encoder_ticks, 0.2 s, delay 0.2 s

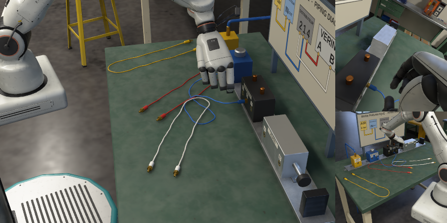R joints 20 39 83 -64 67 99, 667 -356 945, 17 -6 -98, -32 -95 0, 8, tips 25 46 155, 25 88 156, 9 61 105, -14 57 94, -30 55 85. Torso joints 538. Base. Camera -25 -1452 1778, 32 75 -58, 91 -42 -4
2270,2487,2992,1321,2812,3175,8,25,46,155,25,88,156,9,61,105,-14,57,94,-30,55,85,538,0,0,2048

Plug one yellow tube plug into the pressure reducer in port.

2187,2358,3164,1311,2842,3253,8,25,46,155,25,88,157,9,61,105,-14,57,94,-30,55,85,538,0,0,2048
